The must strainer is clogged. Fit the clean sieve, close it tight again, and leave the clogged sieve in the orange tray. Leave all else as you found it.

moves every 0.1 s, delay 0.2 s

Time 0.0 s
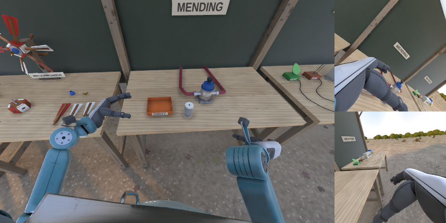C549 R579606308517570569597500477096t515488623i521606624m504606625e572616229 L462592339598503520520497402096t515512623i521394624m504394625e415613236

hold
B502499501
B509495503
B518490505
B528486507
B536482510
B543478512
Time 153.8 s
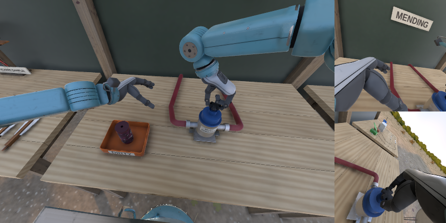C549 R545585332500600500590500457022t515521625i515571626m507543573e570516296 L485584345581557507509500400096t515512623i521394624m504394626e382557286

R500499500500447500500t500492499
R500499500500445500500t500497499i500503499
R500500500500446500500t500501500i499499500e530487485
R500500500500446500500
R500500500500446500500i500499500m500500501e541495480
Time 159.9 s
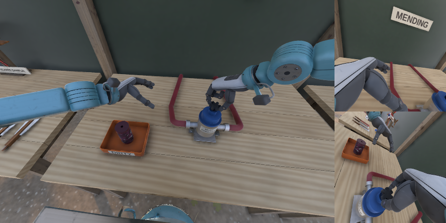C549 R545585332500600501435500576017t514524624i515569625m506544565e611509270 L485584345582557507509500400096t515512623i521394624m504394626e382557286

R500500501500540500500t502501500m500500503
R500500501500548500500
R500501501500554500500i500498499m500500502
R500500501501555500500e457492528
R500500500500555500500
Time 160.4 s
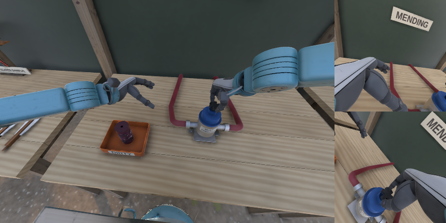C549 R544585332500600500496500600017t514524624i515569626m506544570e607511276 L485584345581558508509500400096t515512623i521394624m504394626e382557286

R499500500500555499500i500499500m500500501e453498525
R499501500500555499500t502503500i500498500
R499501500500555500500t502504499i500497499m500500499e459505518
R500500500500555500500t502503500
R500501500499554500500i500498500e467510513
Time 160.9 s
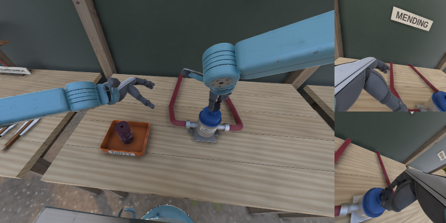C549 R544586332500600501581499559018t514524624i515569625m506543572e585509289 L485584345581558508509500400096t515512623i521394624m504394626e382557286

R500500500499554500500t502504499i500496499m500500499
R499500500500553500500t502506499i500495499m500500498
R499501500500538500500t501504499i500496499m500500497
R499500500500517500500
R500500500500504500500
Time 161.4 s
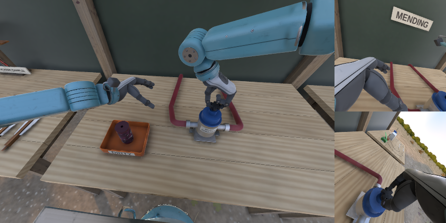C549 R545585332500600500594500466017t515524624i515569625m506544570e570515296 L485583344581558508509500400096t515512623i521394624m504394626e382557286

hold
Rt502504499i501495499
Rt502505499i501494499
Rt501505499m500501499
Rt500502500i500498500m500500499
R500500500500499500500t500499500i500501500m500499500
R500500500500498500500i500501500m500499501
R500501500500497500500t500498500i500502500m500500501
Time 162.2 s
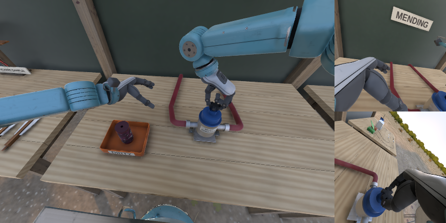C549 R544585332500600500588499452017t515524624i515570625m506544567e569517297 L485583345581557507509500400096t515512623i521394624m504394626e382557286

R500501500500496500500t500497500i500503500
R500500500500493500500t500495500i500505500
R500499500500477500500t499491500i500509500m500500503e505489495
R500500500500457500500t500492500m500500504
R500500500500446500500t500496500i500503500m500500504
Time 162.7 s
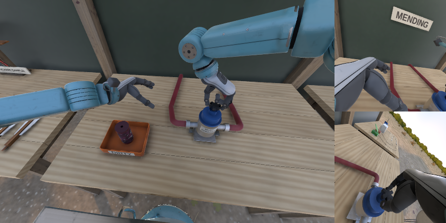C549 R544585332501600500592499461025t515520624i515575625m506543568e570516296 L485583344581557507509500400096t515512623i521394624m504394626e382557286

R500500500500444501500m500500503e527483486
R500500500500444500500
R500500500500444500500
R500500500500444500500m500500501e543494479
R501500500500444500500
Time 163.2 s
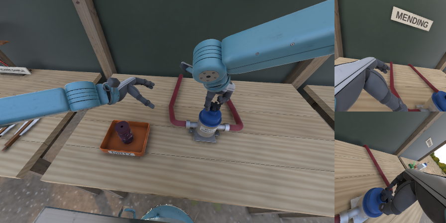C549 R544586332501600500584499554033t515514624i515580625m506543573e581508290 L485584345582557507509500400096t515512623i521394624m504394626e382557286

R500500499500444500500
R500500499500444500500e547510472
R501500500500447500500
R501500501499451500500
R501501501499456500500e520507484
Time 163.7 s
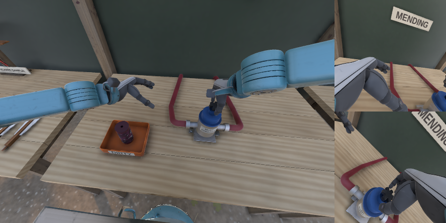C549 R544586332501600501498499600032t515514624i515580625m506543574e604509278 L485583345582557507509500400096t515512623i521394624m504394626e382557286

R500500501500460501500
R500499501500463501500e512519497
R500500501500464500500e515534501
R501501501500462500500e511544506 Le500500500
R500500500500460500500e504546511
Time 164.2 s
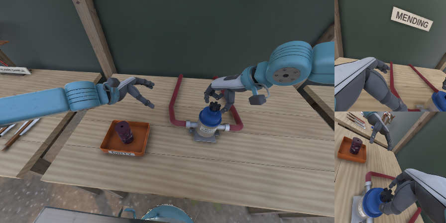C549 R544585332500600500431500572032t515514624i515580625m506543574e614516271 L485584345582557508509500400096t515512623i521394624m504394626e382557286

R500500500500457500500
R500500500500451500500
R500500500501445500500
R499500500501443501500
R499500500500451500500e464505528
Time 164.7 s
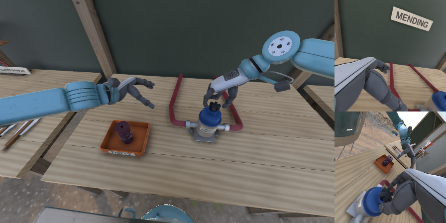C549 R545586332500600500400500502032t515514624i515580625m506543574e614535278 L485584345581558508509500400096t515512623i521394624m504394626e382557286

R499500500500472500500
hold
hold
R500500500500500499500
hold
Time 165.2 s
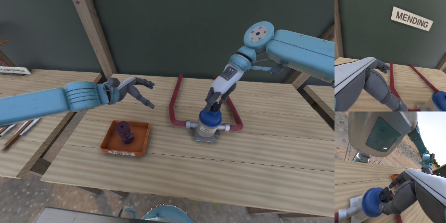C549 R544585332499600500414499449032t515514624i515580625m506543574e601538289 L485584345581557507509500400096t515512623i521394624m504394626e382557286

R500500500
hold
hold
hold
hold
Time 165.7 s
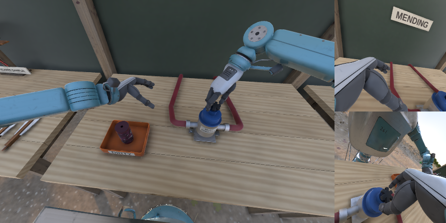C549 R544585332499600500414499449032t515514624i515580625m506543574e601538289 L485584345581557507509500400096t515512623i521394624m504394626e382557286

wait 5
R500500500500501500500t500505500i500496500
R500500500500502500500t500510500i500490500
R500500500500503500500t500512500i500488500
R500500500500505500500t500501500i500498500
R500500500500509500500t501507499i501492498m500500499
R500500500500513500500t502519495i502480494m500500497
R500500500500519500500t503526492i503474491
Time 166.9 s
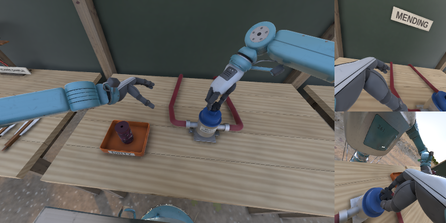C549 R544585332500600500411499454021t514521624i515572626m506543574e602538288 L485584345581557507509500400096t515512623i521394624m504394626e382557286

R500500500500525500500t504528491i503475491m500500497e518494486
R500499501500528500500t505530489i504473489m500500497
R500499501501528500500t506530489i504472489m500500497
R500499501501528500500t508534487i505469487m500500497
R500499500500528501500m500500497
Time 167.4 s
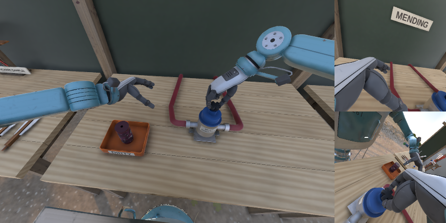C549 R544585332500600500400500492014t512526623i517566624m506543569e610536282 L485583344581557507509500400096t515512623i521394624m504394626e382557286

R500499500500528501500e512488485
R500499502500528500500t511534487m500500497
R500499502500528500500t510531489i504472489
R501499501500528500500t508528491i504475491m500501498
R500499500500528500500t508525493i501478493
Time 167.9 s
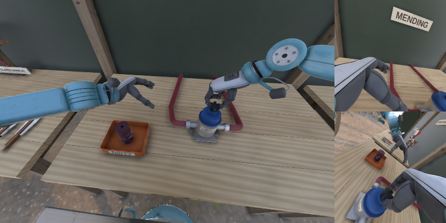C549 R544586332500600500408500540014t512526624i516565624m506543565e617532274 L485584345582557507509500400096t515512623i521394624m504394626e382557286

R500499500500529500500t509524494i499479493m500501499
R501500501500529500500t510522494i501481494m500501499e497484498
R501500501500529500500t510519496i501484496
R501500501500529500500t511515497i500488497
R501500501499529500500t511513498i500490498
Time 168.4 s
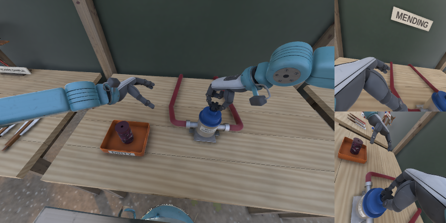C549 R544585332500600501438499579015t510525624i516566625m506545563e618525271 L485584345582557507509500400096t515512623i521394624m504394626e382557286

R502500501500530500500t511511498i500493498
R502500501500529499500t511509499i499494498m500500501
R502500501500523499500t511507500i498495499m500499502
R503500501500516500500t513508500m500499503
R504500500499513500500t515510499i498493498
